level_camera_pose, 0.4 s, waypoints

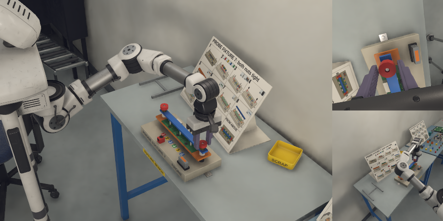R 126 980 1091, 0 100 0, -87 0 -49, 38. Base. Camera 1097, 0 61 79, 100 0 0
R531745523500600500413500451038 B500500500

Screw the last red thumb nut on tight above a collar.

R531745523500600500495500400038
